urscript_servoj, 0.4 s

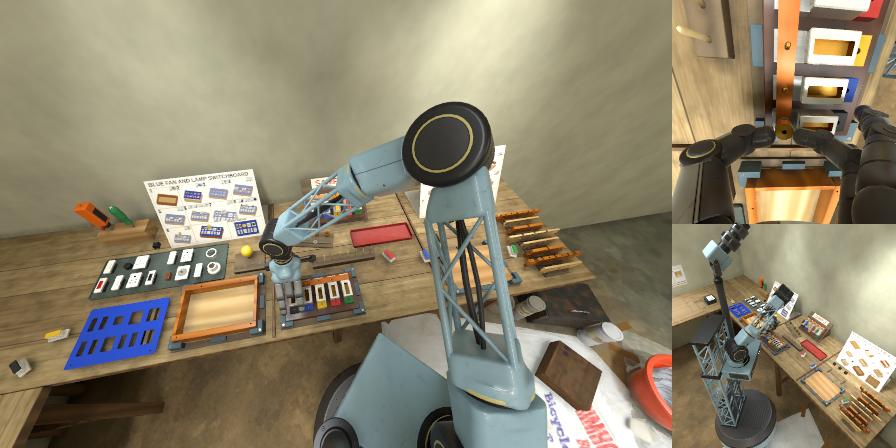R joints -39 50 50 113 -52 45 -106, 182 582 69, -5 -3 -100, -70 -71 6, 20, tips 0 -23 158, 30 100 174, 0 21 160, -30 99 174. Torso joints 539. Base. Head 35 52. Camera 1 253 863, 50 35 -79, 58 -82 0
servoj([-0.6790, 0.8797, 0.8728, 1.9773, -0.9091, 0.7829, -1.8430])
rq_move(221)
set_thumb([0.000, -0.023, 0.158])
set_index([0.030, 0.100, 0.174])
set_middle([0.000, 0.021, 0.160])
set_ring([-0.030, 0.099, 0.174])
set_torso([0.539])
set_base([0.000, 0.000, 0.0000])
set_head([0.6156, 0.9087])

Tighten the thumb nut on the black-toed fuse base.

servoj([-0.6744, 0.8853, 0.8752, 1.9735, -0.9024, 0.7919, -1.8526])
rq_move(211)
set_thumb([0.000, -0.026, 0.158])
set_index([0.030, 0.119, 0.162])
set_middle([0.000, 0.024, 0.160])
set_ring([-0.030, 0.119, 0.162])
set_base([0.000, 0.000, 0.0005])
set_head([0.6129, 0.9086])
